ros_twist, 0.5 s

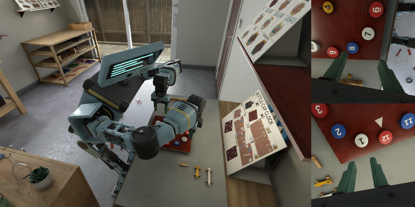R 554 -119 952, -1 -1 -100, 18 98 -1, 28. L 352 37 967, 0 0 -100, -98 19 0, 60. Base. Camera 526 -755 1606, -21 78 -59, 97 24 -3

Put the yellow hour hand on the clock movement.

right_twist: {linear: {x: 0.049, y: -0.149, z: -0.011}, angular: {x: 0.01, y: 0.02, z: 1.83}}
right_gripper: {position: 0.028}
left_twist: {linear: {x: 0.062, y: 0.214, z: -0.017}, angular: {x: 0.00, y: 0.00, z: 0.00}}
left_gripper: {position: 0.060}
cmd_vel: {linear: {x: 0.000, y: 0.000}, angular: {z: 0.000}}
